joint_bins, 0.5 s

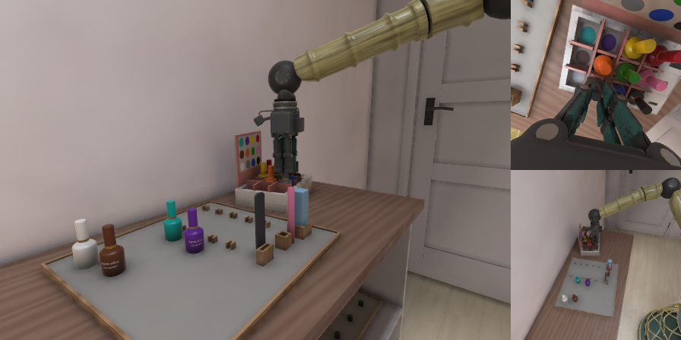R joints 152 57 13 95 -61 -70 12, 694 -593 106, 0 0 -100, 0 -100 0, 16. Torso joints 478. Camera 433 110 256, 44 -87 -21, -90 -44 -3

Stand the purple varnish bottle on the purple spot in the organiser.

131 127 128 127 130 125 127 60 128
